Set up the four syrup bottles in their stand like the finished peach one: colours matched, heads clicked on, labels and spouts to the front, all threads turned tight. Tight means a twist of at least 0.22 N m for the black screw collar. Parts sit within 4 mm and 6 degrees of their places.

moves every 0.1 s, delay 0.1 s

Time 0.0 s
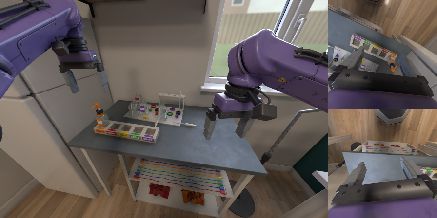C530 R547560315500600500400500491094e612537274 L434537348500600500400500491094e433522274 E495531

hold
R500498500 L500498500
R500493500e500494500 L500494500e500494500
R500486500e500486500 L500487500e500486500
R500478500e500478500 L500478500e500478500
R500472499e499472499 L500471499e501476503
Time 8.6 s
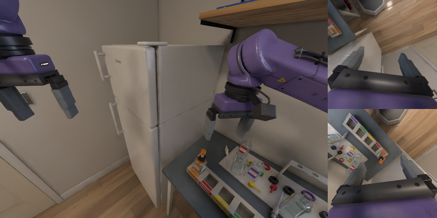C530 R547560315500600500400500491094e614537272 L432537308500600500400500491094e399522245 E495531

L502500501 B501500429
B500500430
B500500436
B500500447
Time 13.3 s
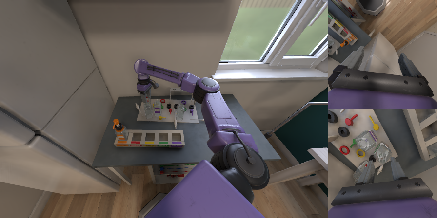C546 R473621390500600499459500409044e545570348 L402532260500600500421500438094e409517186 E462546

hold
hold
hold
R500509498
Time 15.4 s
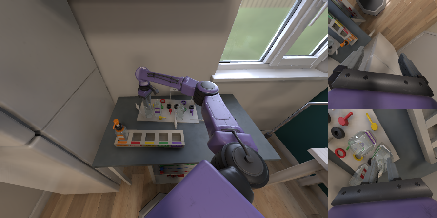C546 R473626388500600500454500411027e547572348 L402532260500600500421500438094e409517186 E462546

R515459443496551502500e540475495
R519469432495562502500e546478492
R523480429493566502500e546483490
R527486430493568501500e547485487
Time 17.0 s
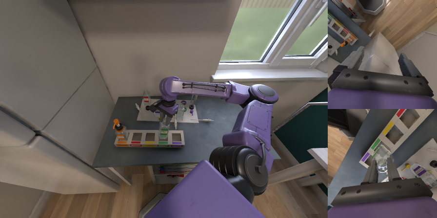C546 R503619343490599490422499563027e591569334 L402532260500600500421500438094e409517186 E462546

hold
hold
R500505499499502500500
R500510498499503500500
R502510500
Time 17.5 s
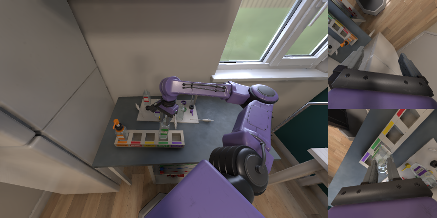C546 R503620343490599490423499564027e591569334 L402532260500600500421500438094e409517186 E462546

R502506501501502499500
R500504499504501496500
R496505495507500493500
R492507493508500492500
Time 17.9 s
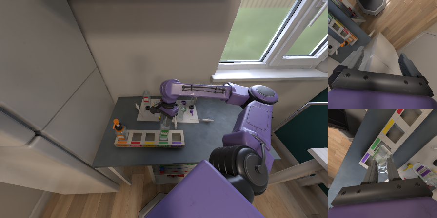C546 R503623343492599492424499565027e589568335 L402532260500600500421500438094e409517186 E462546

R492509492507500493500
R494510494504500495500
R496511496
R498512497
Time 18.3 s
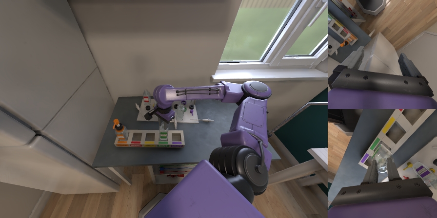C546 R501625341499600499424500565027e585566337 L402532260500600500421500438094e409517186 E462546

R499512499
R500510499
R500507499
R500504500
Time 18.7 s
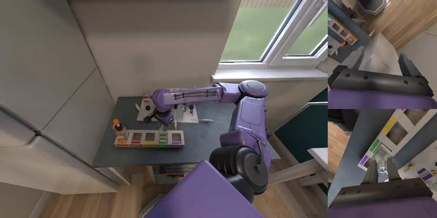C546 R500630340500600499424501565027e584567338 L402532260500600500421500438094e409517186 E462546

hold
hold
hold
R500500499500500500511
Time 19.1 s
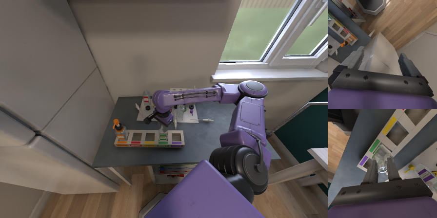C546 R500630340500600499424501565027e584567338 L402532260500600500421500438094e409517186 E462546

hold
hold
hold
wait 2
R502486504500499500500
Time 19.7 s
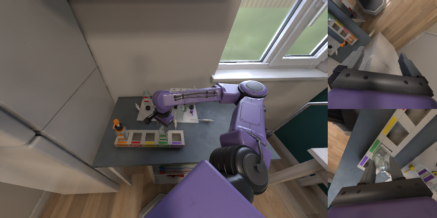C546 R500631340500600499424501565038e584567338 L402532260500600500421500438094e409517186 E462546

R506472510500496500500
R517459527500488500500
R529456543500480500506
R540464560501473500500
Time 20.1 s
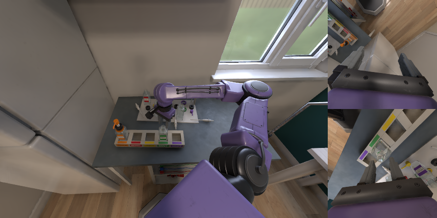C545 R504620347500600499418500557044e588566336 L402532260500600500421500438094e409517186 E462546

R546476569501470500500
R549488574501467500500
R550498574500467499500
R546508568501469499500
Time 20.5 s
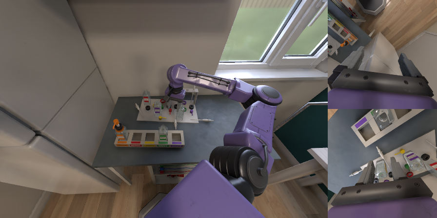C546 R519614370499600499403499525044e593569332 L402532260500600500421500438094e408517186 E462546

R540516559501474499500
R528520542501482499500
R518520525501489499500
R508516512
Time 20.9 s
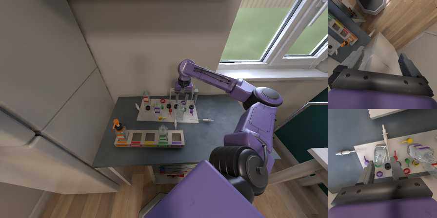C546 R529619385500600499400500501044e593570332 L402532260500600500421500438094e408517186 E462546

R503511504
hold
hold
hold
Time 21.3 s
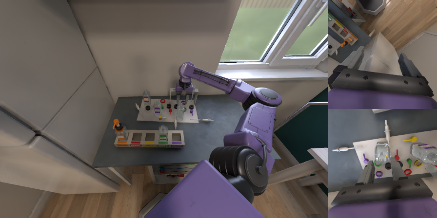C546 R530622387500600500400500500044e594571332 L402532260500600500421500438094e409517186 E462546

hold
R500510499
R499519498
R500525498
R500523499
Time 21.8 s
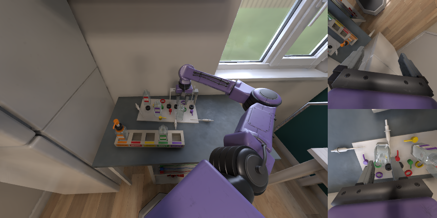C546 R530626386500600500400500500044e594571332 L402532260500600500421500438094e409517186 E462546

R500517500
R500510500
R500505500
hold
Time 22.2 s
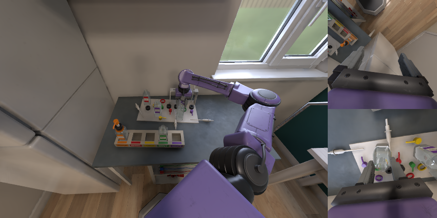C546 R530631386500600500400500500044e594572332 L402532260500600500421500438094e409517186 E462546

hold
hold
R500500500500500500478
hold
hold
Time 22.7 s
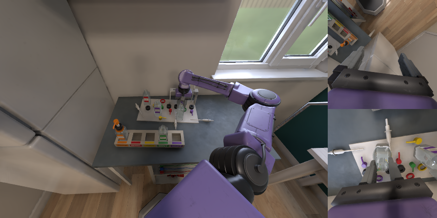C546 R530631386500600500400500500027e594572332 L402532260500600500421500438094e409517186 E462546

hold
R500497500
R499485499500499500500
R495470497500496500500e500498501
R483453491501487499500e493495506
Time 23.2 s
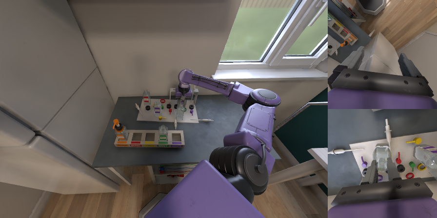C546 R530628386500600500400500499027e594571331 L402532260500600500421500438094e409517186 E462546

R467444483501475499500e486489510
R449451473502462497500
R435464466502451496500
R428481460502445495500
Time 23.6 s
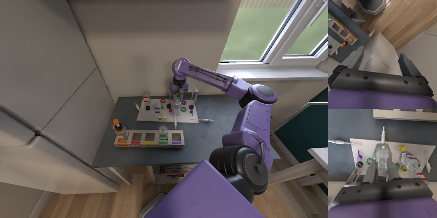C546 R516612379502600502407503464027e587567336 L402532260500600500421500438094e409517186 E462546

R426491456501442495500
R428496451500440494500e451486521
R432498446500440494500e447489519
R439499438499440493500e448493516
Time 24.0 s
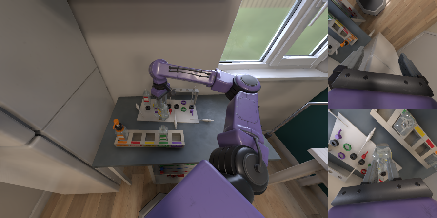C546 R493610364507600506449509414027e571561343 L402532260500600500421500438094e409517186 E462546

R449501432499443493500
R462510435498451494500
R475520444498462495500
R487525463498476497500
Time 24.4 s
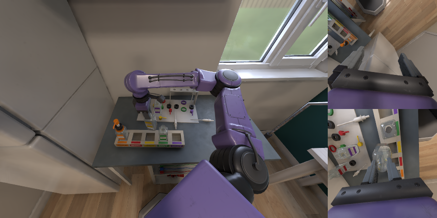C545 R479612343510599510506509401027e557560347 L402532260500600500421500438094e409517186 E462546

R494523480499487498500
R498517493
R500511498
hold
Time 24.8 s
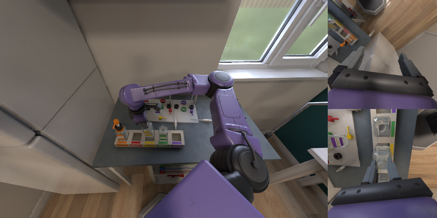C546 R477619338510599510517508402027e554562347 L402532260500600500421500438094e409517186 E462546

hold
hold
hold
R500505500e500506501
R499509499
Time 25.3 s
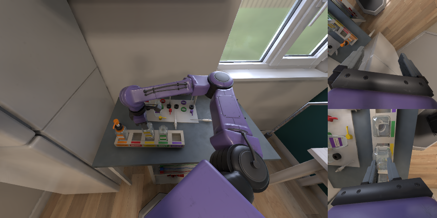C546 R477619338510599510517508402027e554563347 L402532260500600500421500438094e409517186 E462546

R497510497500500501500
R496506496
R500504499497500504500
R504504504494500507500
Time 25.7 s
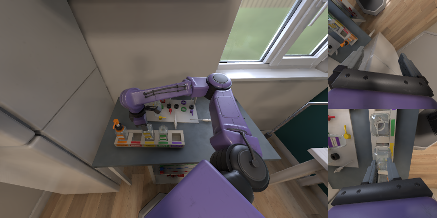C546 R477622337509599510517508402027e554565347 L402532260500600500421500438094e409517186 E462546

R508506507492500508500
R509508508492500507500
R507510506495500505500
R504512504
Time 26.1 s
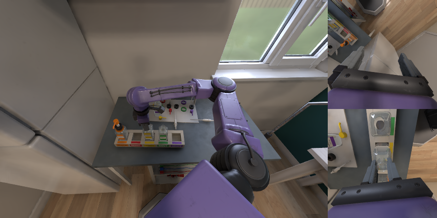C546 R478624339502600503517502401027e561568347 L402532260500600500421500438094e409517186 E462546

R502512502
R501512501
R501510500
R501508500
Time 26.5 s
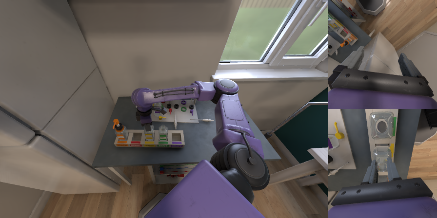C546 R480628340500600501517501401027e563571347 L402532260500600500421500438094e409517186 E462546

hold
R500502500
hold
hold
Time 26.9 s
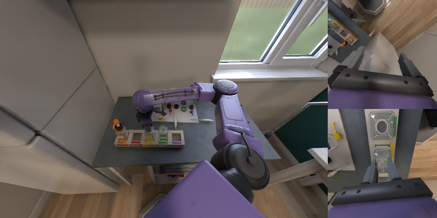C546 R480630340499600501516501401027e563571347 L402532260500600500421500438094e409517186 E462546

hold
R500500500500500500511
hold
hold
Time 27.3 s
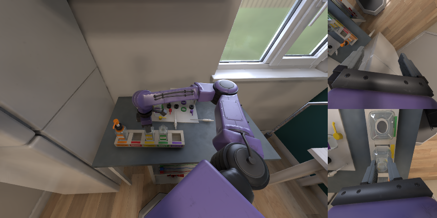C546 R480630340500600501516501401038e563571347 L402532260500600500421500438094e409517186 E462546

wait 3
R500485501500501500500e500498500
R501469503500503500500
R503448512499508499500
R505437523498516498500
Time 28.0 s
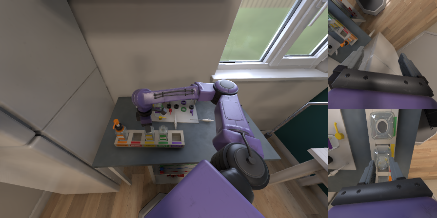C546 R480625341500600501515501401038e564569346 L402533260500600500421500438094e408517186 E462546

R509440542496528497500e500473496
R513453559494540496506e496478497
R516475573494549494500e492486499
R518494580494553492500e486491501
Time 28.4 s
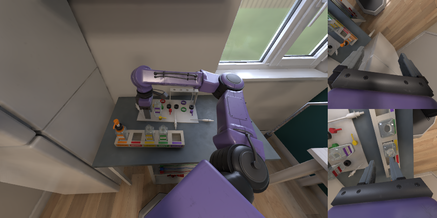C545 R482608352502600497489497401044e564562346 L402532260500600500421500438094e409517186 E462546

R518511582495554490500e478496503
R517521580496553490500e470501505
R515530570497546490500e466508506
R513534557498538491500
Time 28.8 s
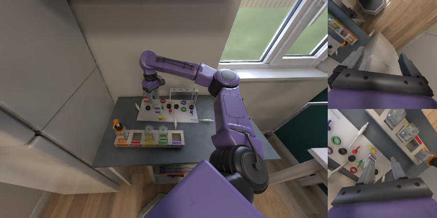C546 R488609381507599485429495429044e554560347 L402532260500600500421500438094e409517186 E462546

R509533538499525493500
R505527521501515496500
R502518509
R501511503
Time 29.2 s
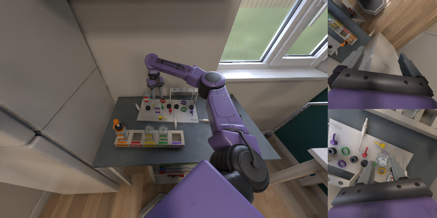C546 R490618393510598481413499452044e548563347 L402532260500600500421500438094e409517186 E462546

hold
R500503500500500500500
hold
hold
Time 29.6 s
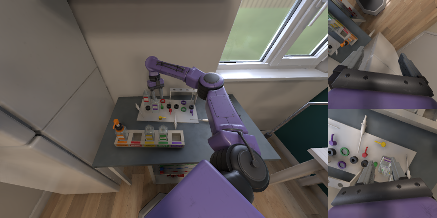C546 R491621394510598482411500453044e548564348 L402532260500600500421500438094e409517186 E462546

hold
hold
R497494505500493500500
R494490511500485500500
R490491518500477500500
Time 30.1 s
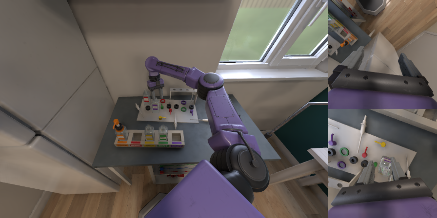C546 R490620395510598482413500451044e545564348 L402532260500600500421500438094e409517186 E462546

R488496520500474500500
R490503517500477500500
R493507512500484500500
R497508507
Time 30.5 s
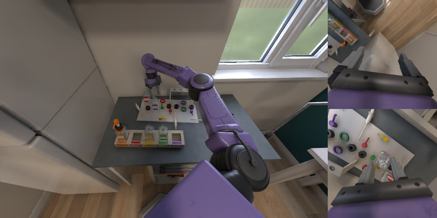C546 R487619400514598484427500431044e537565347 L402532260500600500421500438094e409517186 E462546

R499506504501496500500
hold
hold
R500500500
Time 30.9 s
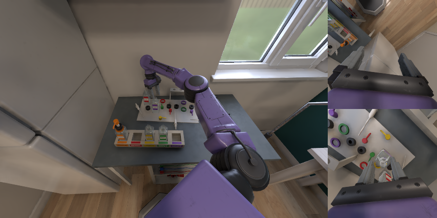C546 R486621402515598486433500426044e534567347 L402532260500600500421500438094e409517186 E462546

hold
hold
R500510500
R500519499
R500525499e501513502
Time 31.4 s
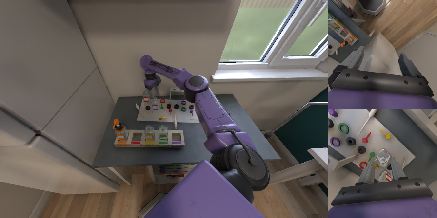C546 R486624402515598486433500426044e534567347 L402532260500600500421500438094e409517186 E462546

R500522500e500513502
R500516500
R500510500
hold
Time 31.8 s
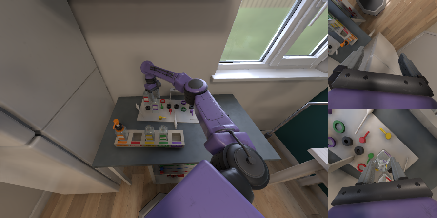C546 R486630402516598486433500426044e534571347 L402532260500600500421500438094e409517186 E462546

hold
hold
R500500500500500500478
hold
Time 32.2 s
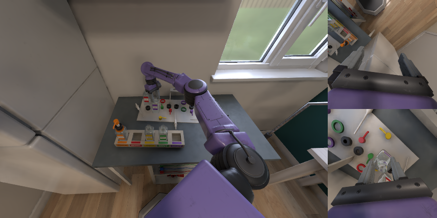C546 R486630402515598486433500426027e534571347 L402532260500600500421500438094e409517186 E462546

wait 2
R501498499
R503488497
R507476492
R519467478501500499500
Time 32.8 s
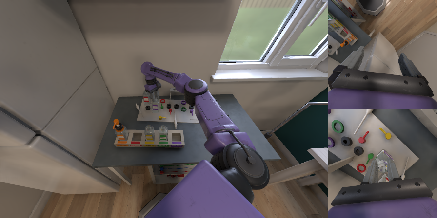C546 R487629401516598486433500426027e536569347 L402532260500600500421500438094e409517186 E462546

R533465461502500498500e565478500
R545470447502500497500e580481494
R551476439502499497500e581488488
R553482435502499497500e577493482
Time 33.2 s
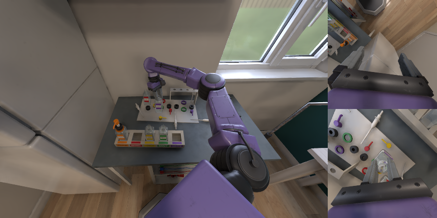C546 R497618389517598489433504426027e559563347 L402532260500600500421500438094e409517186 E462546

R551486432502499497500e572499477
R546487429502499496500e563503475
R540488425502499496500
R530488422502499496500
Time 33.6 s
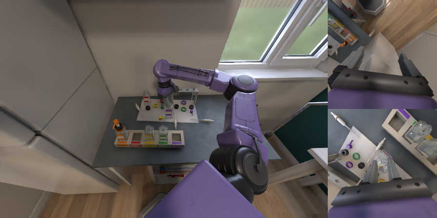C546 R513614368521598493434509425027e581563339 L402532260500600500421500438094e409517186 E462546

R520490421502499497500
R510500429501500497500
R504512442501500497500
R500519462
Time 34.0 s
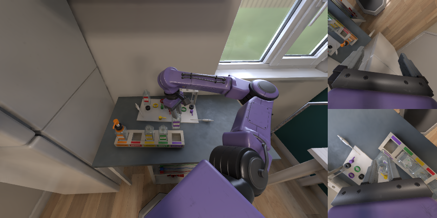C545 R520611344524597496435513425027e589565334 L402532260500600500421500438094e409517186 E462546

R500519479
R500515492
R500509497
R500505499
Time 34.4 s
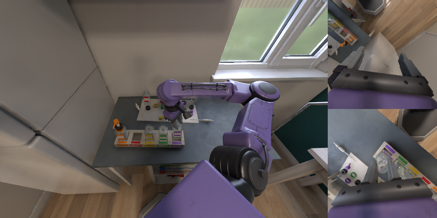C546 R520617336525597496436514425027e590566334 L402532260500600500421500438094e409517186 E462546

hold
hold
hold
hold
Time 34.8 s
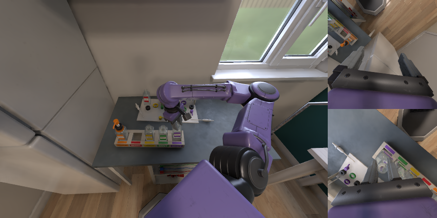C546 R520618336525597496436514425027e590566334 L402532260500600500421500438094e409517186 E462546

R500505500500499500500
R499510500500498500500
R498510499
R497507498499499501500
R500504501496500504500
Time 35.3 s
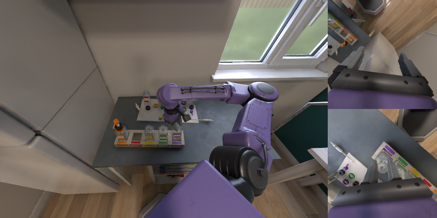C546 R519621336525597496437514424027e589566335 L402532260500600500421500438094e409517186 E462546

R504504504494500507500
R508506507492500508500
R509509508493500508500
R507511506495500505500
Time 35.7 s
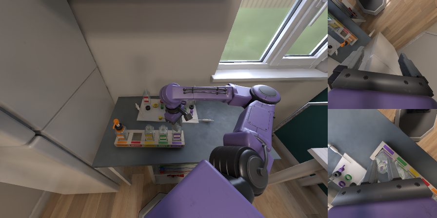C546 R521623338519598490436505423027e594570331 L402532260500600500421500438094e409517186 E462546

R504512504
R501512501
R500511501
R500509500
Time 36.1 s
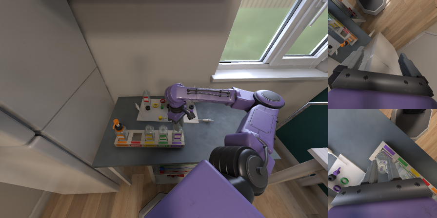C546 R522627339516598487436500423027e596572330 L402532260500600500421500438094e409517186 E462546

R500508500
hold
hold
hold
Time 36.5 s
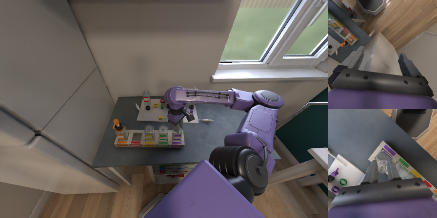C546 R522629339516598487436500423027e596572330 L402532260500600500421500438094e409517186 E462546

R500500500500500500511
hold
hold
hold
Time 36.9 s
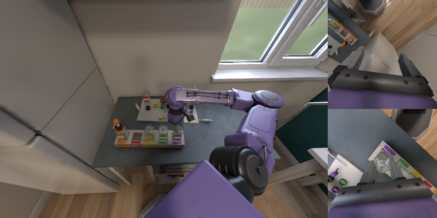C546 R522630339516598487436500423038e596572330 L402532260500600500421500438094e409517186 E462546

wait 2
R498485502
R495469508501502500500
R484454525505504502500
R473451543508508503500e476479517
R461459561511511504500e465476523
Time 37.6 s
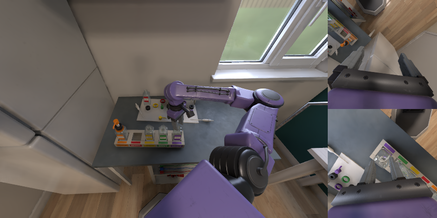C546 R519620343514598489434501425038e592568333 L402532260500600500421500438094e409517186 E462546

R454473572513513505500
R449487579514514507500
R448495582515514508506
R448499583515514509500e451492520
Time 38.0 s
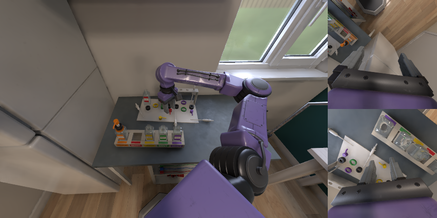C546 R505611366508600500424507436038e578561340 L402532260500600500421500438094e409517186 E462546

R448500583516514509500e449497518
R448502583515514510500e445500516
R448502583515514510500e441502513
R448504583515514511500e437506510
